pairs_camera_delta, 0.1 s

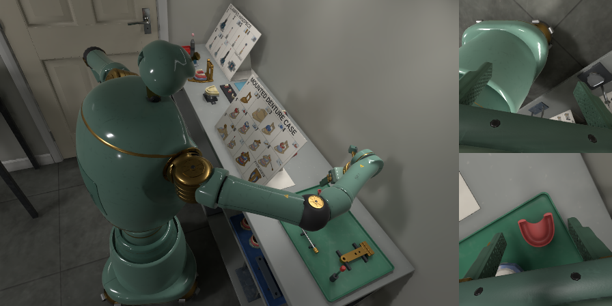R 392 113 1058, -14 38 92, 99 -1 16, 84. L -467 22 1414, -3 85 53, 62 -40 67, 110. Base. Camera 1744, 11 -68 -72

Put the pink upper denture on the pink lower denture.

R: position x=-4 y=+17 z=+17 rotation rx=+1.6 ry=-1.7 rz=-0.8 | L: position x=+0 y=+0 z=+0 | base forward=+0 left=+0 turn_left=+0.0
